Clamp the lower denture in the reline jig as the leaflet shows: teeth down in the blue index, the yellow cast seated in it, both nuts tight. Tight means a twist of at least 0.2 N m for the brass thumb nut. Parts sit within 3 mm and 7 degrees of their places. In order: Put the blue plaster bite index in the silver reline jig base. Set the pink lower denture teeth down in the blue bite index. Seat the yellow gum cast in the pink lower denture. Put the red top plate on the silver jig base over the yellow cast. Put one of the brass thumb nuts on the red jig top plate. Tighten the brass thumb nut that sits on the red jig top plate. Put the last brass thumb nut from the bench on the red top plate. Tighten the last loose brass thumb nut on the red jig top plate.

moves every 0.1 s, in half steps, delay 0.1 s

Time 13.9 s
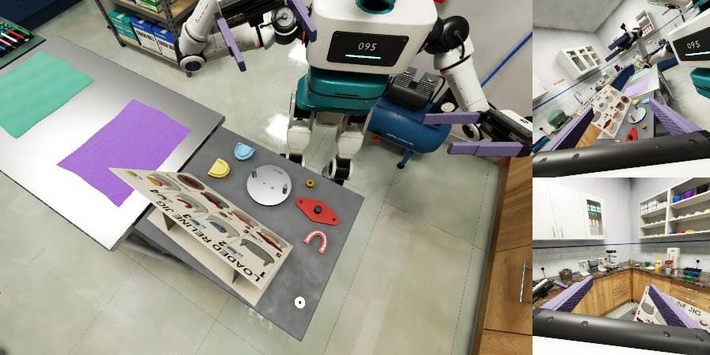C563 R506573350535508407407519467128e440628425 L595611335401512508512542590128e677659378

hold
B501500495
B503500482
B507500466
R497500500 L496500499 B510500451
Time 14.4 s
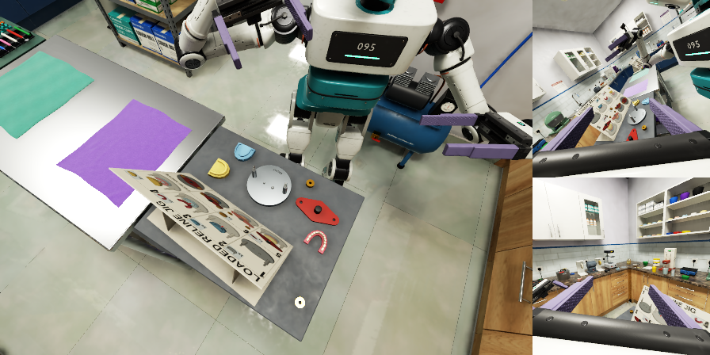C563 R501573353530508405406519472128e439628431 L589611333402512513517542589128e673659372

B512499440
R497502500 B513499434
B513499434
R500500500 B512499440
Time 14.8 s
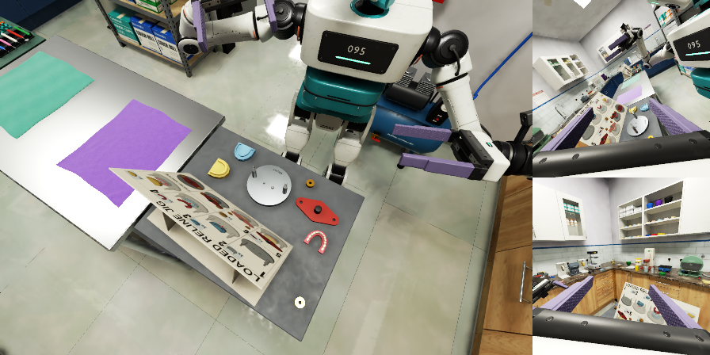C563 R482573364511508401402519490128e437629452 L566611327406512532534542584128e655659349

B510500450
B507500463
B504500480
R503500500 L503500500
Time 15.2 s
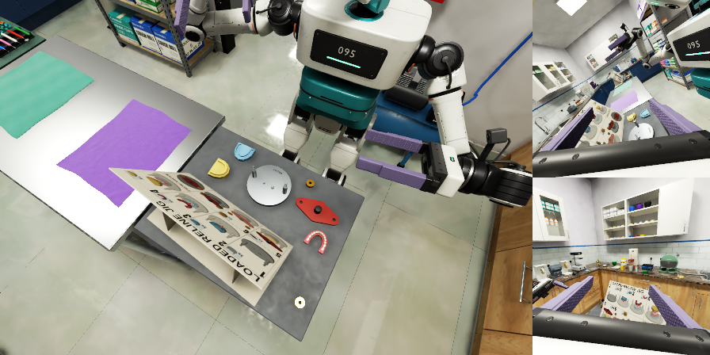C563 R473573372500508400402519502128e438629464 L551611325410512543543542580128e643658337

hold
L503500500
hold
R498500499
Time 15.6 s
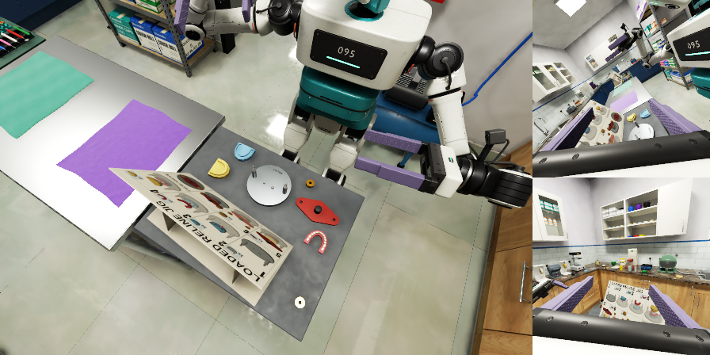C563 R473573372500508400402519502128e438629464 L552611325410512542543542580128e643659337

hold
hold
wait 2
R498496496498500496500
R494488488496502489500
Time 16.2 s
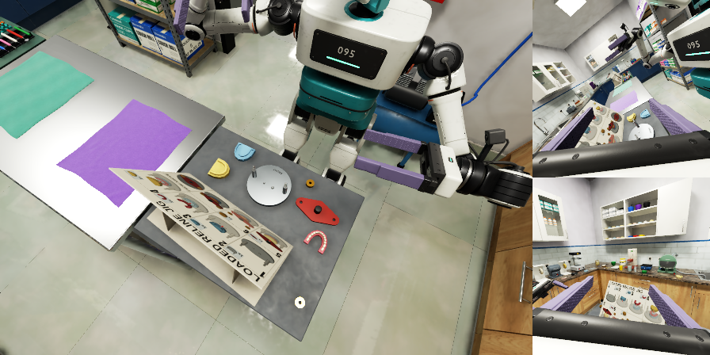C563 R473572371500507400402520502128e438629464 L552611325410512542543542580128e643659337

R490482477491502483500e500498500
R485474471487502475500e500500500
R481470465484502468500e498506496
R478466460480500464500e501504496
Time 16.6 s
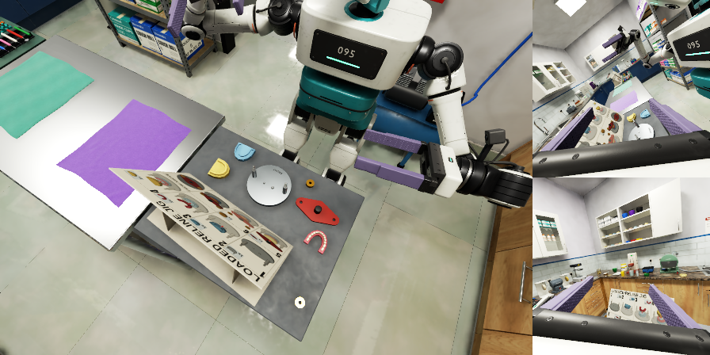C563 R470567365499499400407538501128e437628464 L552611325410512542543542580128e643658337

R477464455478498460500e500504497
R475464451474498458500e499502494
R476468449473494457500e501500496
R480476447474490458500e499504494
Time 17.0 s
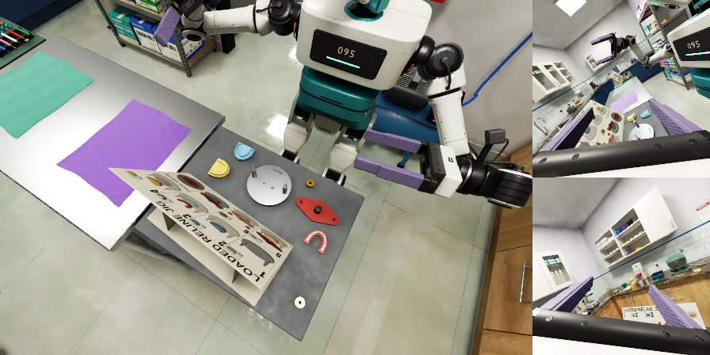C563 R464560355498481402424564489128e437628462 L552611325410512542543542580128e643659337

R487486447476484459500e499506494
R499498449476478462500e501504496
R508512450480474464500e501502496
R521530453486468469500e501500496
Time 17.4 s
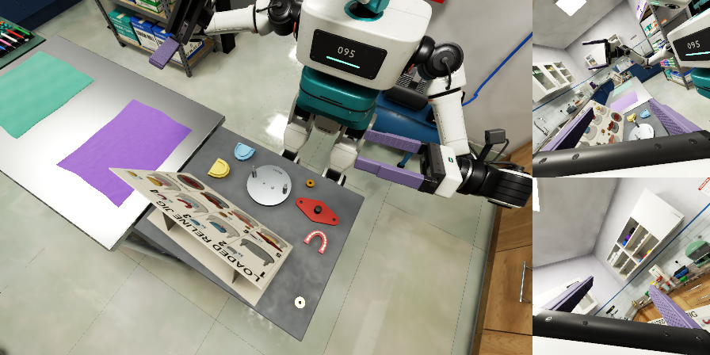C563 R463559343505464407448579467128e437629461 L552611325410512542543542580128e643658337

R536548457492462474500e501502496
R549566462500456477500e500502497
R560586468509454479500
R565602477518452483500e501498496
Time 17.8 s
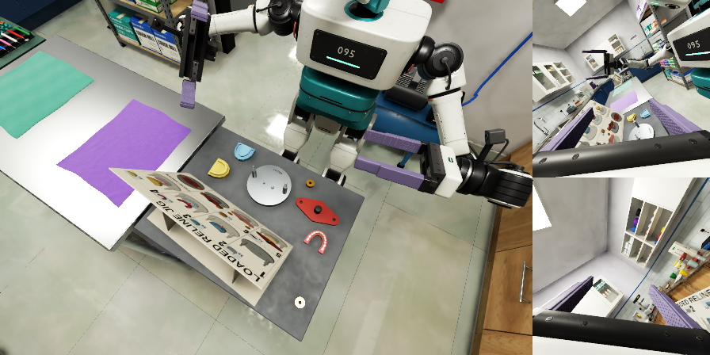C563 R474573334527461412476586454128e437631460 L552611325410512542543542580128e643659337

R569614485523452487500e499494502
R571626496530452490500e499494502
R565630507534456491500e500500500
R559630515538460494500
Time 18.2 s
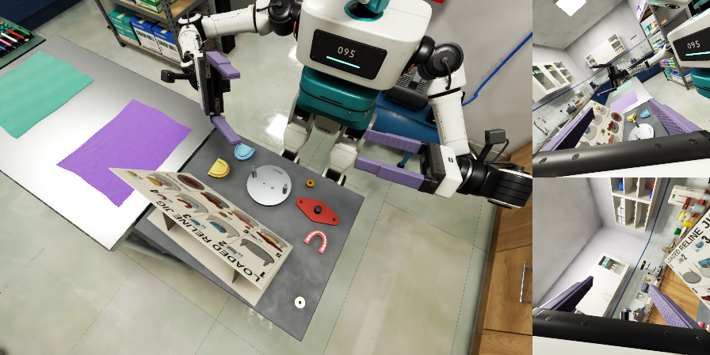C563 R488600333554474420499595469128e438631460 L552611325410512542543542580128e643659337

R551622522538464496500e500498497
R541608526535470497500e501500496
R533594525531476499500e500500500
R525572524526480499500e500498497
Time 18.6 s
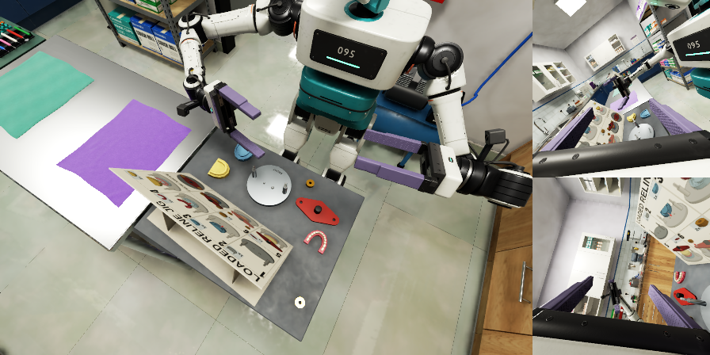C563 R498624338571492430506600495128e438631460 L552611325410512542543542580128e643659337

R518550519520486500500e500498497
R509528512512492501500
R504512505
hold
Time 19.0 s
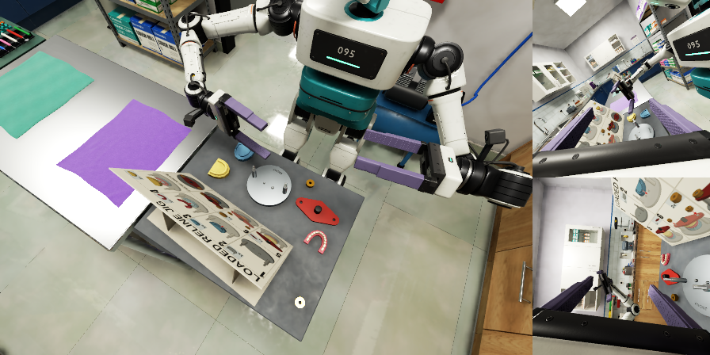C563 R500631341575498434506600505128e438631459 L552611325410512542543542580128e643659337

hold
hold
R497504500506504502460
R496512502511510506460
R492520504517516511460
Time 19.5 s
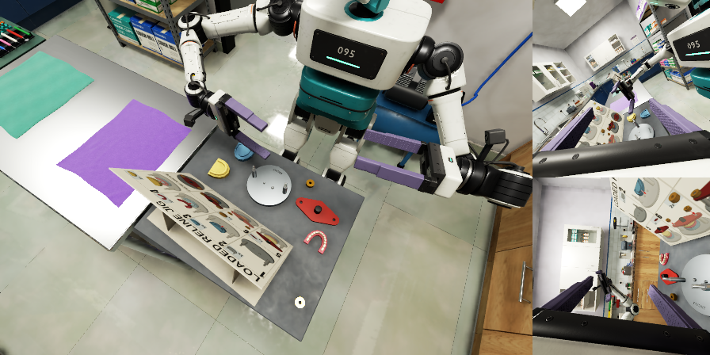C563 R500632341574501433505600508126e437629461 L552611325410512542543542580128e643659337

R491528506523522515469
R488530506527524518500
R487530507525524517500
R487528507526524515500
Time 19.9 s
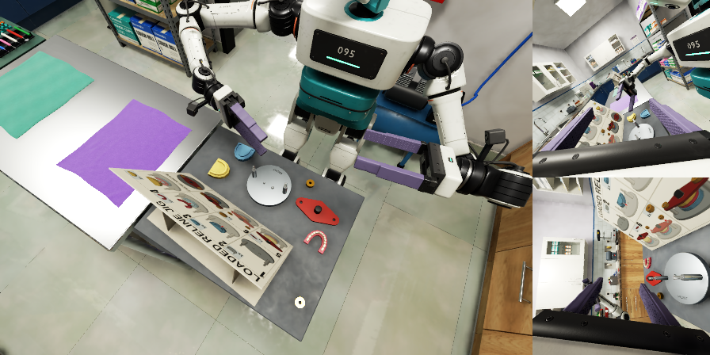C563 R498638342561521424496597524084e437619467 L552611325410512542543542580128e643659337

R487528507525522514500
R486528509523522515500
R484528511526522515500
R484528511526524515500
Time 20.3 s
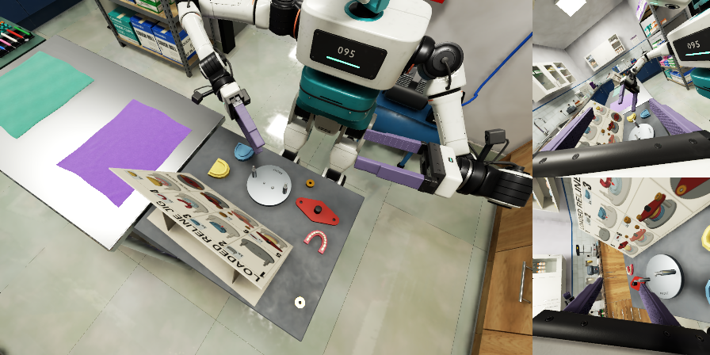C563 R495644344545541421491590542084e437611467 L552611325410512542543542580128e643659337

R484530511527526518500
R483530509527526518500
R482528511528526516500
R483528512528526516500
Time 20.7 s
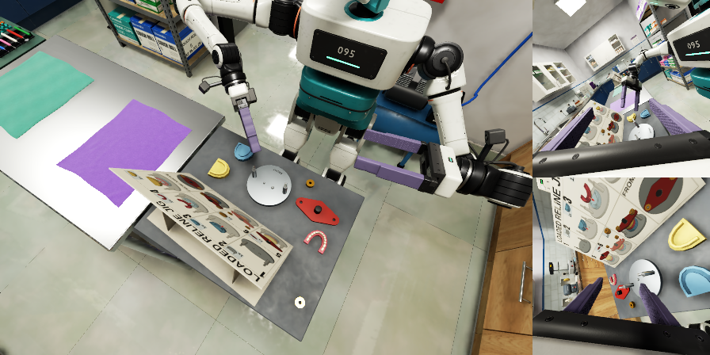C563 R492650347524561425491579561084e437607461 L552611325410512542543542580128e643659337

R485528513525526517500
R486528515525524517500e507464438
R485526516527524518500e511458433
R484526518528526516500e516460429
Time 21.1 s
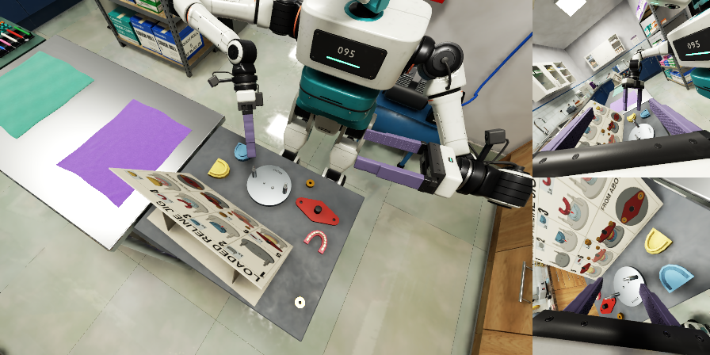C563 R488656350502576436495564576084e438600448 L552611325410512542543542580128e643658337

R485528519528526516500
R485526516527524518500
R487524517527524518500
R487524520528524516500
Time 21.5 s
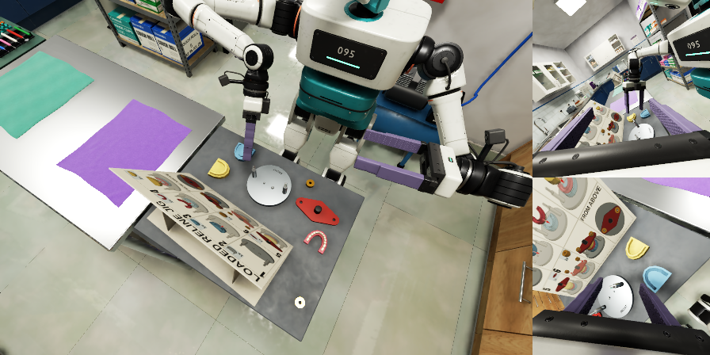C563 R485662354481587454503547588084e443593432 L552611325410512542543542580128e643659337

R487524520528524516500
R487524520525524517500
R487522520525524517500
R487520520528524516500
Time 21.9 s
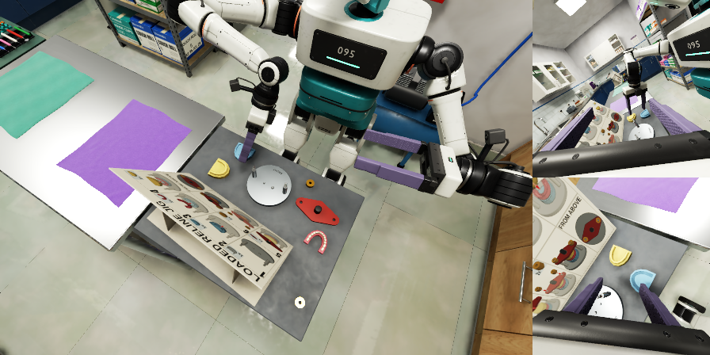C563 R482667358464590477516530594084e450590417 L552611325410512542543542580128e643659337

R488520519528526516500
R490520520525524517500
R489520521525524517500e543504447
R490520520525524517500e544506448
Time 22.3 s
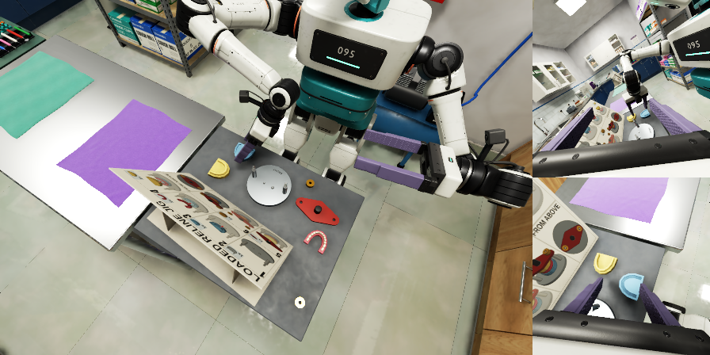C563 R480671363451587503531514594084e459590405 L552611325410512542543542580128e643659337

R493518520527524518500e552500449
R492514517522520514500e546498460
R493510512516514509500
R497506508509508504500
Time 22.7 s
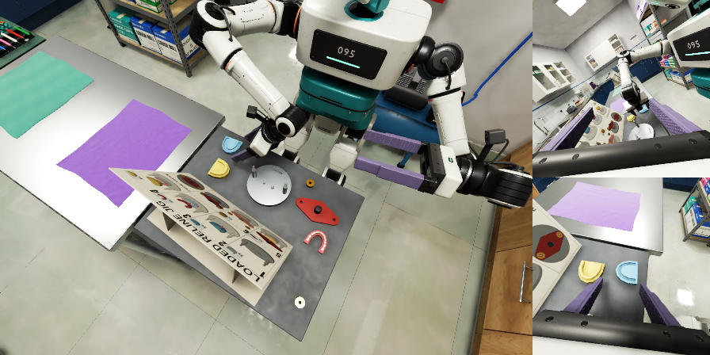C563 R478675366444578527545502589084e468591396 L552611325410512542543542580128e643659337

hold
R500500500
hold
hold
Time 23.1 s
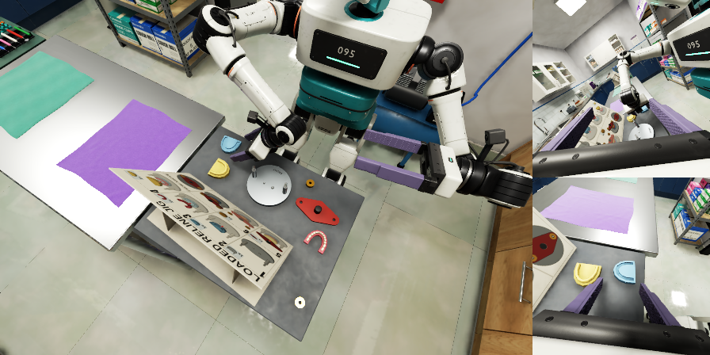C563 R477675367444577531547500588084e468592395 L552611325410512542543542580128e643659337

R494500505
R480500513500496500500
R466500522500494500500
R453500529499492502500
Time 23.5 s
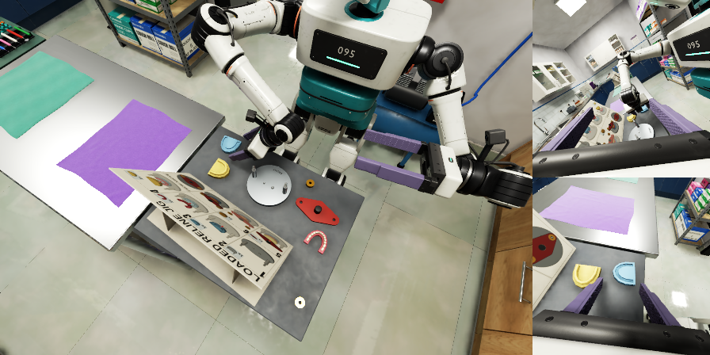C563 R475676369443577529545500589084e465591399 L552611325410512542543542580128e643659337

R451500531499492502500
R462500524500494500500
R477498513
R491500506
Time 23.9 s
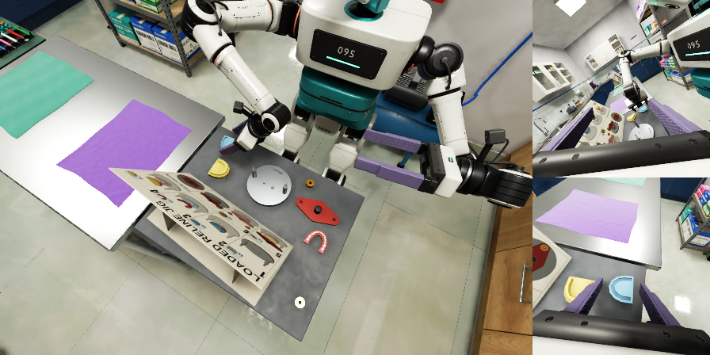C563 R466676375441577526541500591084e459590406 L552611325410512542543542580128e643659337

R499500502
R502500501500498500500
hold
hold
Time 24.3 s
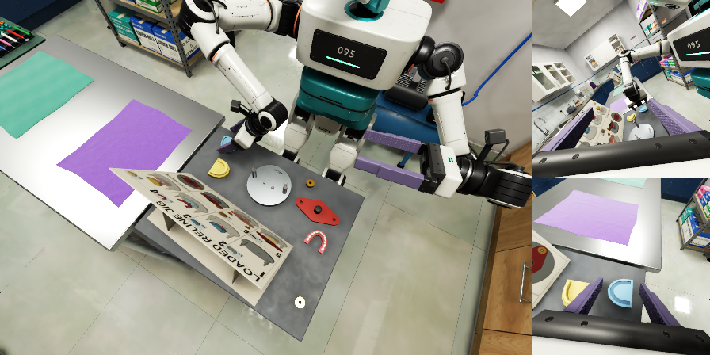C563 R465676375441577526540500592084e458589406 L552611325410512542543542580128e643659337

R498504499
R498512499
R500520500502500501500
R501526498
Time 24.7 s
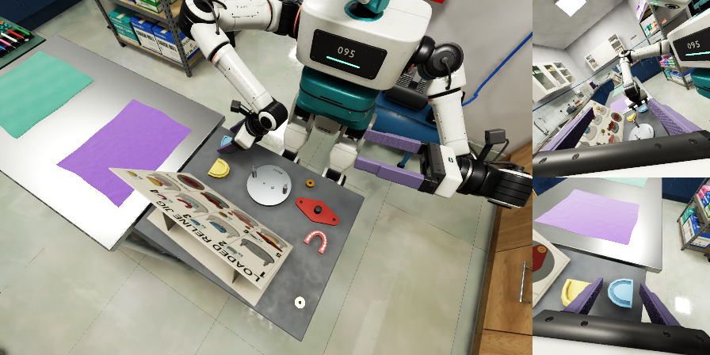C563 R465677375441577526540500592084e459591405 L552611325410512542543542580128e643659337

R501524498
R500518500
R499510502
hold
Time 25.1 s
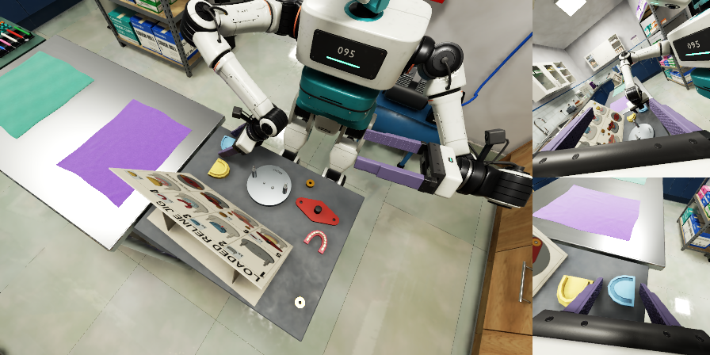C563 R465682375441576526540500592084e459593403 L552611325410512542543542580128e643659337

hold
R500500500500500500460
R500500500500500500460
R500500500500500500460
hold
R500500500500500500460
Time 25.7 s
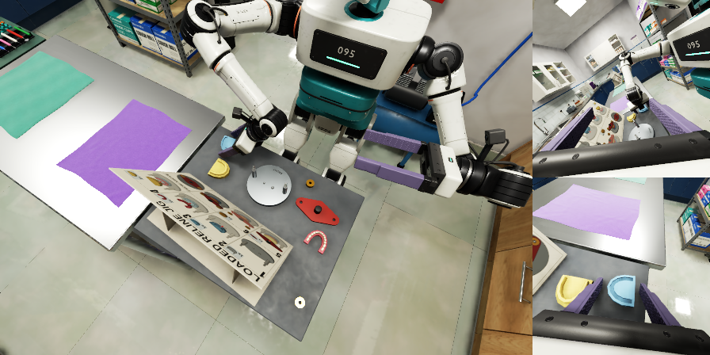C563 R465682375441576526540500592071e459593404 L552611325410512542543542580128e643659337

R500500500500500500460
R500500500501500498490
R500500500501500498490
R500500500500500500490
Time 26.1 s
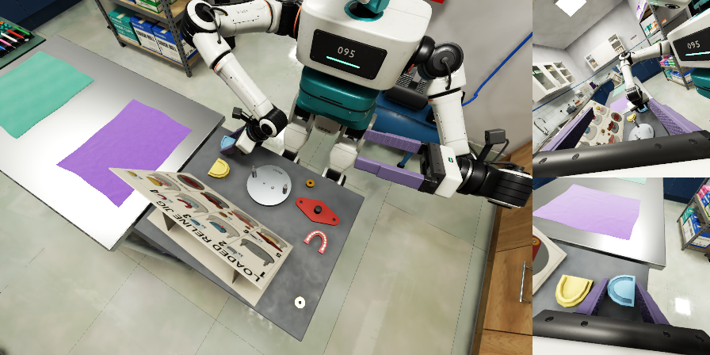C563 R465682375441576526540499592061e459593404 L552611325410512542543542580128e643659337

hold
hold
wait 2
R500490500
R500476500
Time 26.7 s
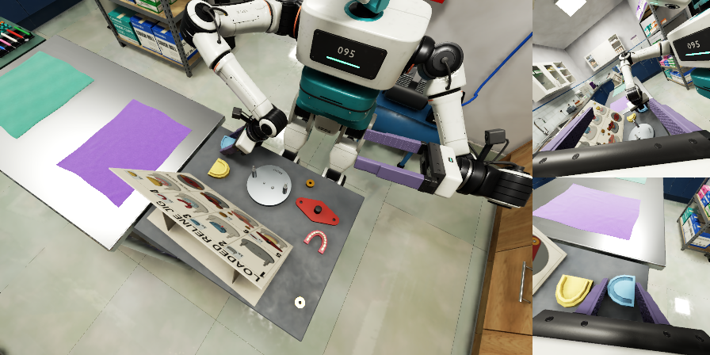C563 R465681375441576526540500592061e459593404 L552611325410512542543542580128e643659337

R500456500
R501440498
R502432497500494500500
R503434492500486500500
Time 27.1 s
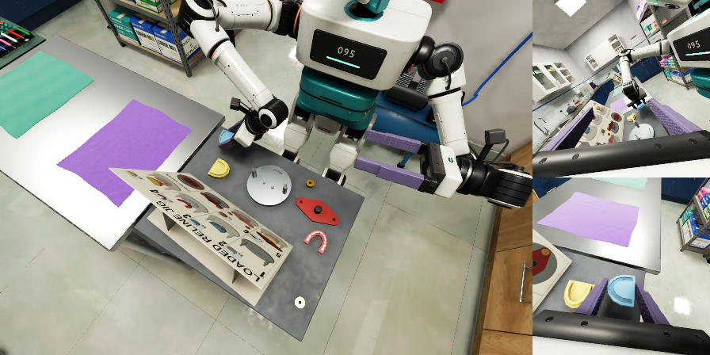C563 R465670375441577525538500592061e458587408 L552611325410512542543542580128e643659337

R507448485500474500500
R511466479502464501500e510470510
R515482471502452501500
R518492466500444500500
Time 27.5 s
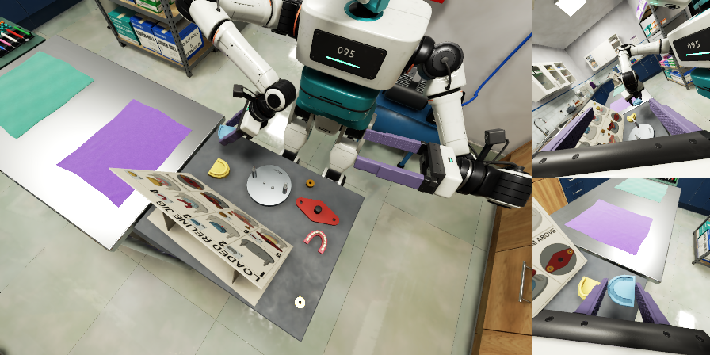C563 R467661370436576509512499599061e459581411 L552611325410512542543542580128e643659337

R520496465498440499500
R521496466500440500500
R524494465500442500500
R527496465500442500500
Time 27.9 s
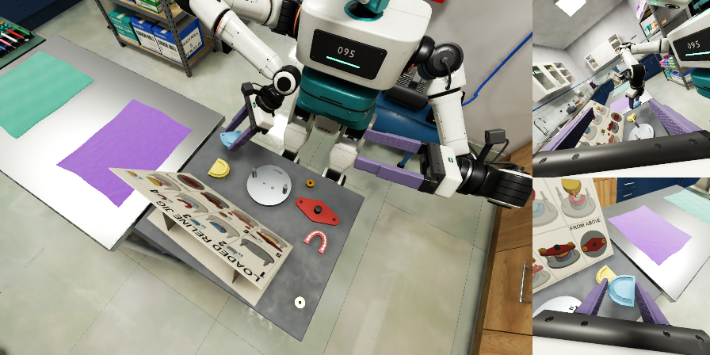C563 R472660362439576480468499595061e457579415 L552611325410512542543542580128e643659337

R525496467498440499500e477498540
R525496467498440499500e474500548
R527494468500440500500e470508550
R529496469500440500500e468514551
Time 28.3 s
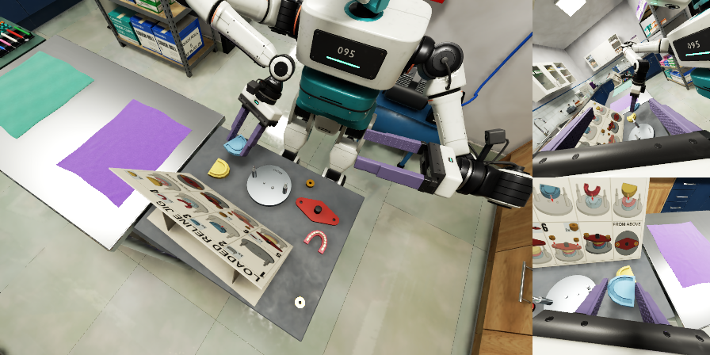C563 R478659355454576454429500571061e451580425 L552611325410512542543542580128e643659337

R529496469500442500500e467518553
R530496470501442498500e466522557
R532496471501440498500e472524557
R531494473500440500500e474524553
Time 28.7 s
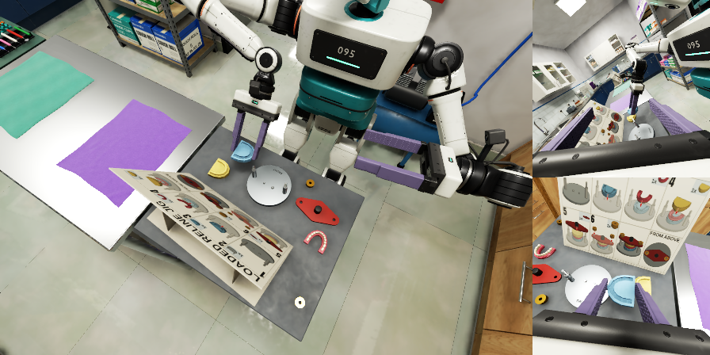C563 R484659348479577440406500533061e445584436 L552611325410512542543542580128e643659337

R531494473498440499500e480522545
R531496476498440499500e486516537
R531496479500440500500e491514526
R531494479500440500500e494514511
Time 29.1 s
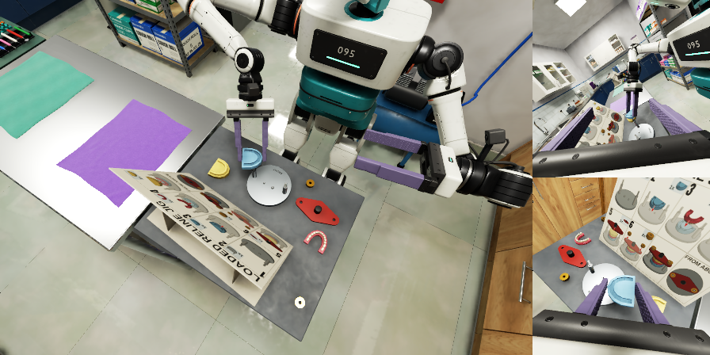C563 R491658343508577436401500489061e442588444 L552611325410512542543542580128e643659337

R531494479500440500500
R529496479499440502500
R530496480499440502500
R531496483499440502500
